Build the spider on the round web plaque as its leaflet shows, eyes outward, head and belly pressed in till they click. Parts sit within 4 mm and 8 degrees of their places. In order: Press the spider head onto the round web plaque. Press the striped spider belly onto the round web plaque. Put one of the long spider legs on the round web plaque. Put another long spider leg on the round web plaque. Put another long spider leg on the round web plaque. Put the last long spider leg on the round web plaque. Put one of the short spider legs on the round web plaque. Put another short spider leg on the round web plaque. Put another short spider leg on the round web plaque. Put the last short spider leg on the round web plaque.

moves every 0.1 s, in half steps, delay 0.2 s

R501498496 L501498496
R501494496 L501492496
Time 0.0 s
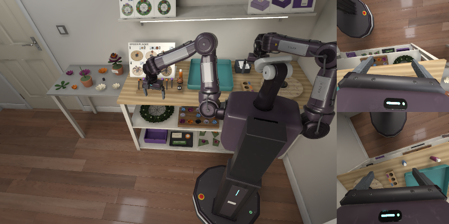C548 R617680485500600500405500532110e647601403 L464702470500600500405500531110e536604446

R501480498e499484504 L501480498e498484501
R502464499e498466506 L502464499e497466503
R503454497e497458503 L502452499e499456502
R501450496e498458501 L501448496e501458498
R501452496e497460503 L501452496e498458499
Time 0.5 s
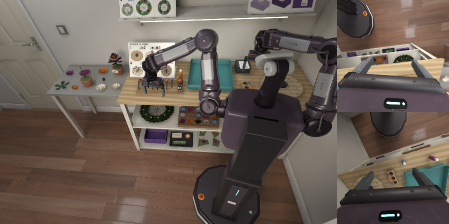C548 R617673485500600500405500532110e647595403 L464695470500600500405500531110e536598446

R501456496e497460503 L501456496e498458501
R503458497e497460503 L501456498e498460501
R502460499e498462506 L501458498e498460501
R501468498e500462508 L503470497e496464507
Re500476508 L503486497e496478509
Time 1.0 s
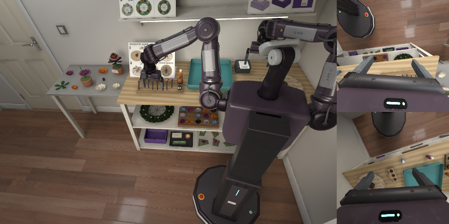C548 R617661485500600500405500532110e646583403 L464683470500600500405500531110e536586445

hold
hold
hold
hold
hold
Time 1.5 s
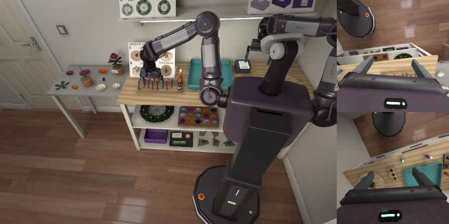C548 R617660485500600500405500532110e647580404 L464682470500600500405500531110e536583446

B503504507
B508512519
B515522533
B520531546
B524539557
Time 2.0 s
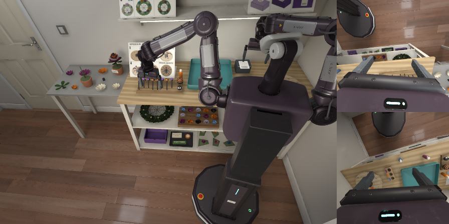C548 R609659490499600500404499526110e641580412 L457681467500600500404500526110e528583448

B527544565
B529547570
B529548572
R504496493 B528547571
B526544567
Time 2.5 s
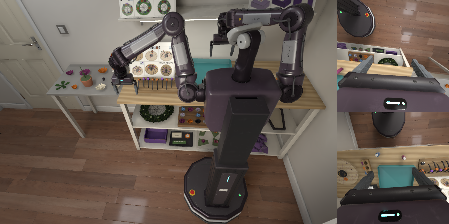C548 R559660513500600500400500502110e612580444 L417682453500600500400500501110e493583452

B523539559
B520532549
B516524537
B510515523
B504506509
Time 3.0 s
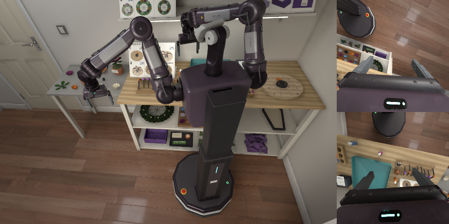C548 R515659521501600500402501481110e582580464 L389682432501600500402501480110e465583447

hold
hold
hold
hold
hold
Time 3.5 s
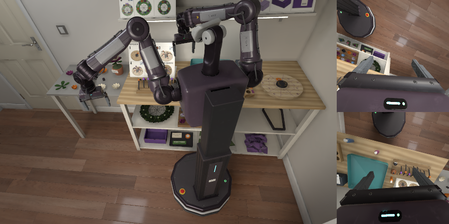C548 R514659521500600500402500479110e580580466 L389681430500600500402500479110e463583447

hold
hold
hold
hold
R502510501502510501460
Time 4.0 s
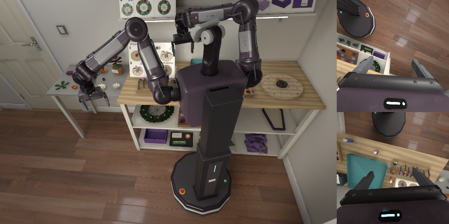C548 R513659521500600500402500479110e579580466 L388681430500600500402500479110e462583447

R497522505502524501460
R495538511504542501460
R496552515506560502500
R497560518506576502500e494528563
R497560520508584502460e497538576
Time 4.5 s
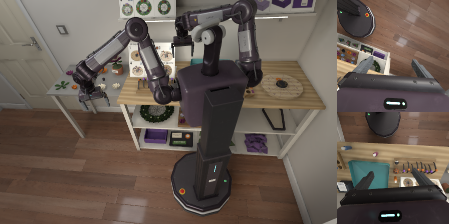C548 R512667524500600503401500510103e578582471 L388682430500600500402500479110e462583447

R497558520509588504465
R497556518509588506500
R496552514509586506500
R496550514510588509500
R496550515510588509500
